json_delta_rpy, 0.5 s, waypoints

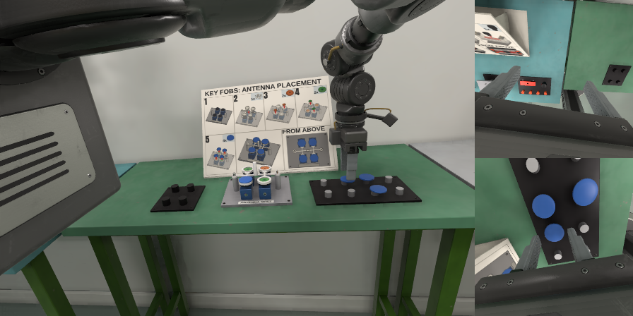R 583 -448 48, 0 0 -100, -99 -16 0, 47. L 564 386 346, 0 0 -100, 0 -100 0, 110. Base. Camera -61 -374 348, 88 30 -36, 28 -95 -12

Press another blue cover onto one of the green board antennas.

{"right": {"position": {"x": 0.0, "y": -0.3, "z": -13.2}, "grip": 0.22}, "left": {"position": {"x": 0.1, "y": 0.0, "z": -0.1}, "rotation": {"roll": 0.0, "pitch": -0.1, "yaw": 0.0}}, "base": {"forward": 0.1, "left": 0.0, "turn_left": 0.0}}
